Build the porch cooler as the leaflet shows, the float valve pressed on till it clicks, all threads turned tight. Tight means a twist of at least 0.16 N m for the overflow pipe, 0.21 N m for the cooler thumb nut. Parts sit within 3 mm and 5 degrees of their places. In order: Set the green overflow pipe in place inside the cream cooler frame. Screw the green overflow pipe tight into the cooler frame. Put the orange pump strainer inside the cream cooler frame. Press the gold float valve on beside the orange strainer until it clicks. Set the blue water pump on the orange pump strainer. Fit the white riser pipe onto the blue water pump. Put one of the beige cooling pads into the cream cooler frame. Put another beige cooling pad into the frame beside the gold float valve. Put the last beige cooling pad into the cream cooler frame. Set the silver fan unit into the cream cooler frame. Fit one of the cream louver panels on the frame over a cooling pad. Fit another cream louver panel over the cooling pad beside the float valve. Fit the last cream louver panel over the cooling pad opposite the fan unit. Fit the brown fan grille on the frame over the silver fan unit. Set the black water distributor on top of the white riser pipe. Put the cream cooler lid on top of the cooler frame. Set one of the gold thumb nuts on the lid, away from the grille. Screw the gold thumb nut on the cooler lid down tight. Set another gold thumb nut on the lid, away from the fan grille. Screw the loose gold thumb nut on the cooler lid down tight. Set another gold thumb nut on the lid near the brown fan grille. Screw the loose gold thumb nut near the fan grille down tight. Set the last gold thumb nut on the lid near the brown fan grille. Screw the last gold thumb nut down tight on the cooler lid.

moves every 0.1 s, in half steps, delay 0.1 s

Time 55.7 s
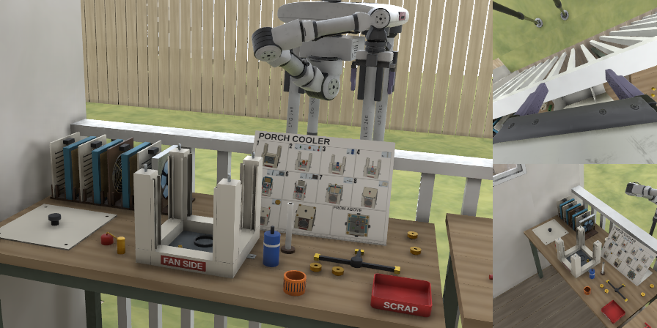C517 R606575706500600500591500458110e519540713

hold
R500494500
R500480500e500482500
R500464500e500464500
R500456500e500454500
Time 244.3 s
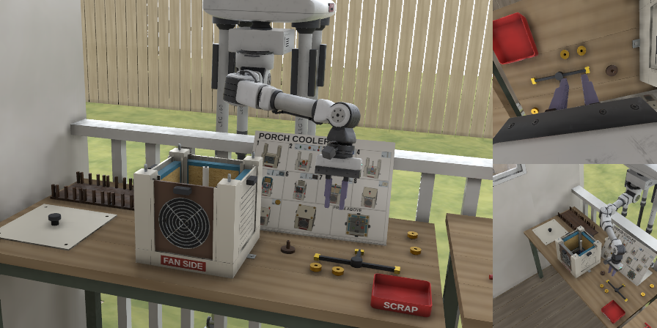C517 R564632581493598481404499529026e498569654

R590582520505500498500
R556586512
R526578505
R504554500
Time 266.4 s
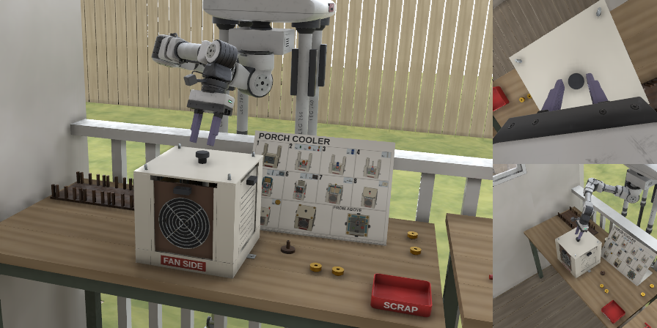C517 R475595594481593468414500552043e441546692

hold
hold
hold
B500504500
B500509500
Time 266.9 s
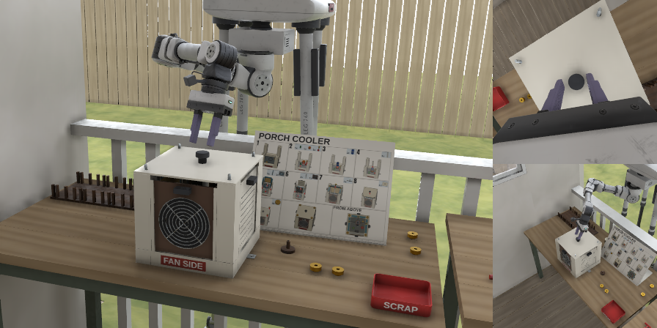C517 R475595594481593468414500552043e442547692

R502500501 B500516500
B500523500
B500529500
B500534499
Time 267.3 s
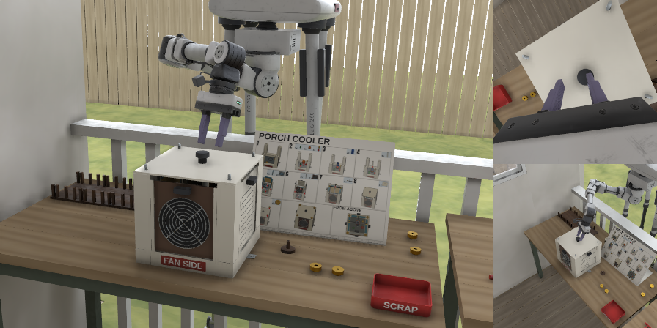C517 R481595593481593468414500552043e447547690

B500538499
B500541499
B501542500
B501543500
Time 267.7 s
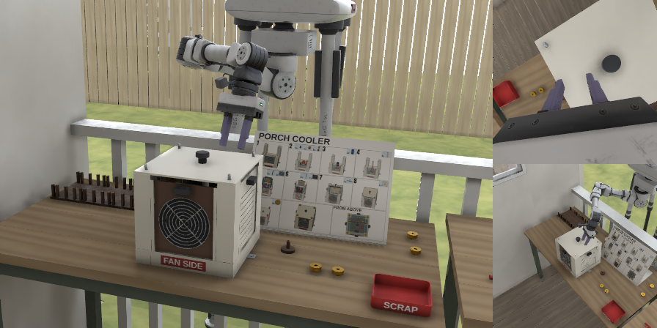C517 R497595588481593468415500552043e461547686

B500543500
B500542499
B500539499
B500535500
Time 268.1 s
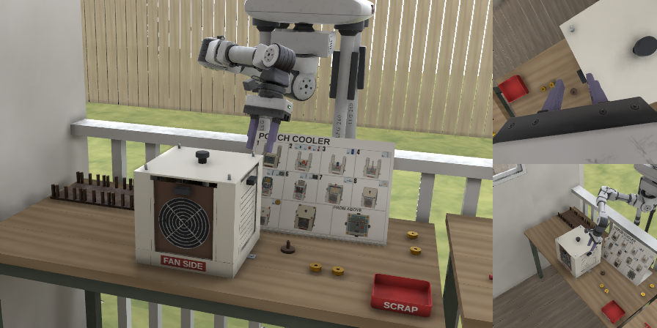C517 R513595583481593468415500552043e478547682

B500530500
B500525500
B500519500
B500512500
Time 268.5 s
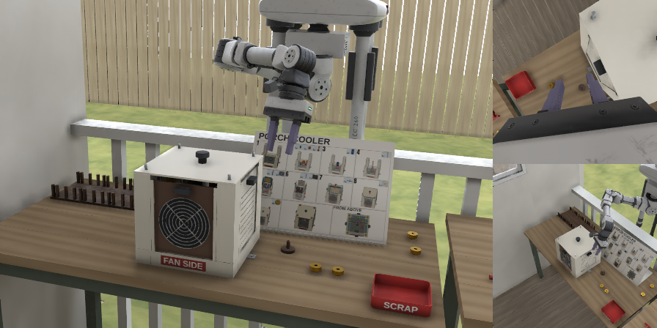C517 R525595580481593469415500552043e490547678

B501505500
hold
hold
hold
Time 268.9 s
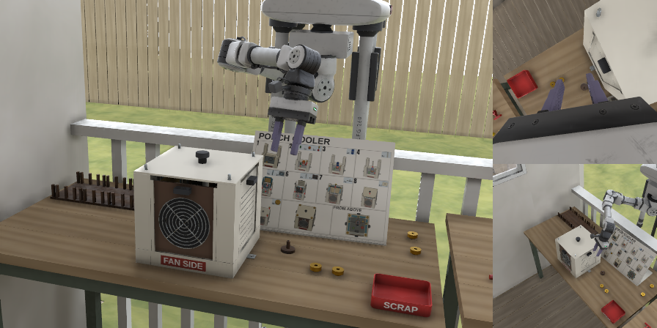C517 R527595579481593469415500552043e493547677

hold
hold
hold
R510494502502496501500
R524494504504490502500
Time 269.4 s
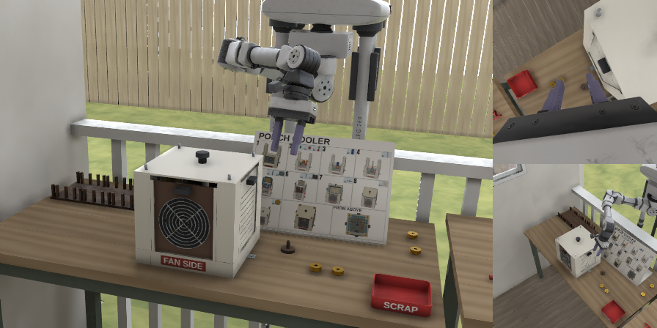C517 R527595579481593469415500552043e493547677

R551514509509478504500
R575540514515466507500
R597560517518456508500
R609568520518450508500
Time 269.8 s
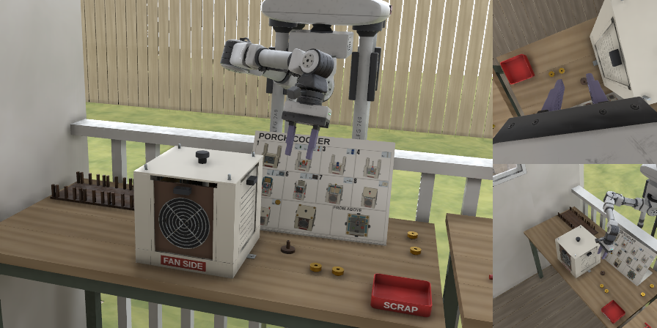C517 R538600581483595472407493535043e496547674

R617572524519448506500
R617572524520448505500
R617574524520446505500
R617572522518446504500
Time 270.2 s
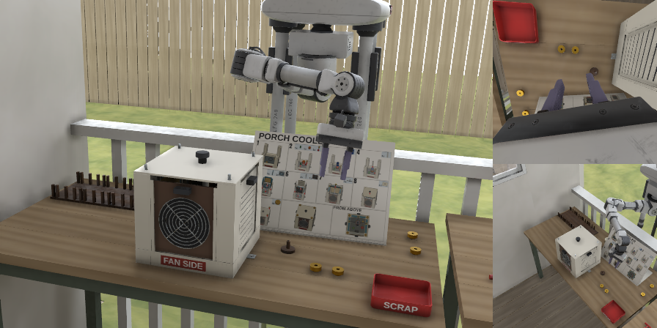C517 R562614586487597480401487498043e504552663

R617572522516446503500
R615572521515446500500
R615572523516446498500
R615572523514446498500
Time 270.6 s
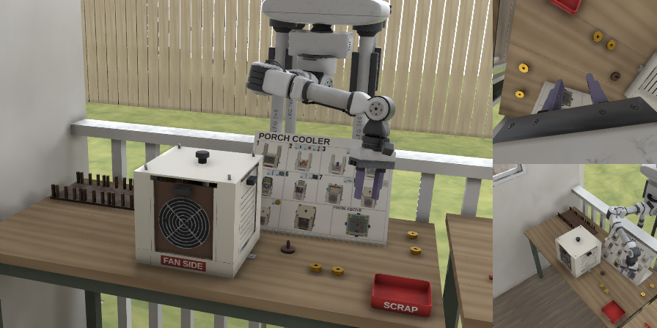C517 R586629591492599488410487459043e516560652

R617570522514446498500
R615570521512446497500
R605564521511450496500
R590558518509456495500
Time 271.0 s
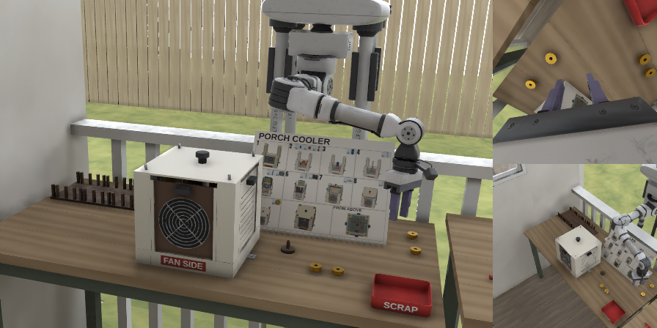C517 R609644595496600496432494427043e532570644

R567554512506468496500
R544550509506480496500
R523538504503490497500
R508524501
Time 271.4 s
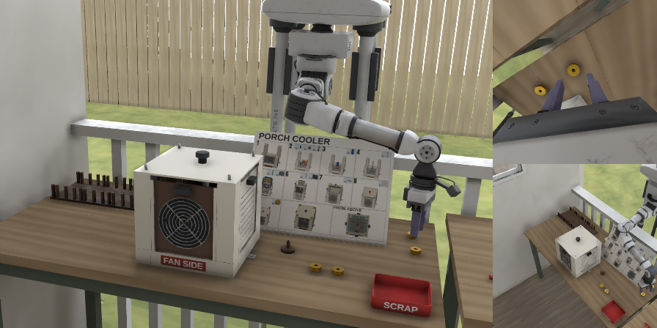C517 R622655598499600501448500415043e543578640

R500512500
R498506499
hold
hold
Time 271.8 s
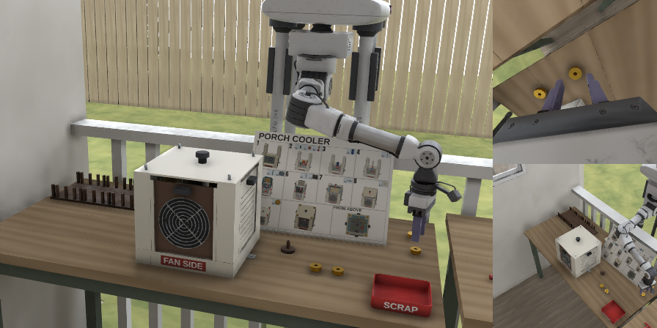C517 R622657598499600501449500414043e544580640

R500500500
hold
R500504500
R500520500
R498538499497500501500
R498548499
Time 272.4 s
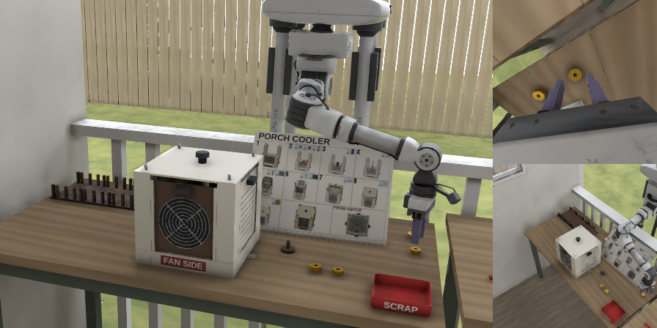C517 R622660598499600501449500414043e544581640

R500546500
R500532500
R500518500500500500480
R499508502
